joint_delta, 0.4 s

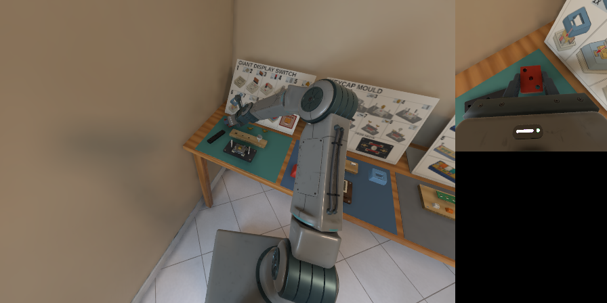R joints 9 48 33 93 19 2 128, 723 240 44, 55 48 -68, 64 -77 -1, 44. Torso joints 449. Base. Camera 1 161 634, 64 8 -76, 13 -99 0

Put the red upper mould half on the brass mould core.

R693447676626464571395490 B500500500
